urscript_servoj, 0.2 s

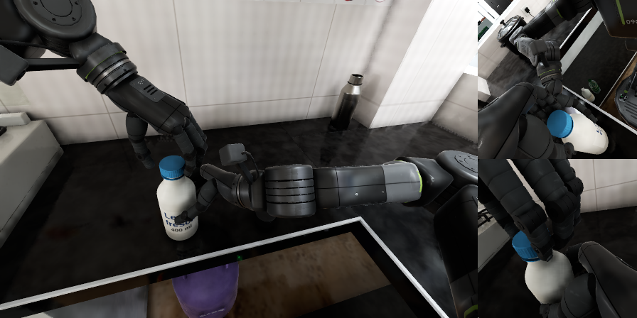R joints 93 48 -83 135 -136 50 -59, 424 8 86, 0 80 -60, 100 0 0, 62, tips 16 10 125, 21 87 126, 4 87 125, -12 84 122, -27 83 109. L joints 122 26 -91 85 141 -79 -52, 425 13 185, 0 1 -100, 40 92 1, 54, tips 15 -12 124, 21 -81 125, 4 -81 125, -12 -82 122, -28 -84 109. Torso joints 211. Camera 143 -24 408, 75 -23 -62, -26 -96 3
servoj([1.6188, 0.8465, -1.4562, 2.3529, -2.3793, 0.8799, -1.0271]) # right
rq_move(91) # right
set_thumb([0.016, 0.010, 0.125]) # right
set_index([0.021, 0.087, 0.126]) # right
set_middle([0.004, 0.087, 0.125]) # right
set_ring([-0.012, 0.084, 0.122]) # right
set_little([-0.027, 0.083, 0.109]) # right
servoj([2.1293, 0.4567, -1.5814, 1.4852, 2.4532, -1.3834, -0.9096]) # left
rq_move(111) # left
set_thumb([0.015, -0.012, 0.124]) # left
set_index([0.021, -0.081, 0.125]) # left
set_middle([0.004, -0.081, 0.125]) # left
set_ring([-0.012, -0.082, 0.122]) # left
set_little([-0.028, -0.084, 0.109]) # left
set_torso([0.211])

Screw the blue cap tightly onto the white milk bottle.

servoj([1.6180, 0.8469, -1.4556, 2.3546, -2.3789, 0.8795, -1.0252]) # right
rq_move(129) # right
set_thumb([0.015, 0.042, 0.119]) # right
set_index([0.020, 0.069, 0.124]) # right
set_middle([0.004, 0.075, 0.124]) # right
set_ring([-0.013, 0.079, 0.121]) # right
servoj([2.2717, 0.5657, -1.7035, 1.7087, 2.3162, -1.0804, -0.4121]) # left
rq_move(118) # left
set_thumb([0.015, -0.016, 0.124]) # left
set_index([0.021, -0.080, 0.125]) # left
set_middle([0.004, -0.082, 0.125]) # left
set_ring([-0.012, -0.080, 0.122]) # left
set_little([-0.028, -0.081, 0.109]) # left
